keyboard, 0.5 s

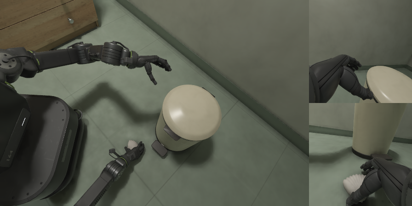R -48 905 144, -7 83 55, 95 -10 28, 81, tips 13 -8 104, 17 87 105, 3 89 105, -10 87 102, -23 87 86. L 70 497 354, 65 58 -50, -68 15 -72, 70, tips 12 2 105, 18 -80 106, 3 -80 106, -11 -81 102, -23 -82 89. Camera 925, 7 90 42, 100 -8 0

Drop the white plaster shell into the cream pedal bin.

R> f3 thumb 0 -3 -1 middle 0 -2 0
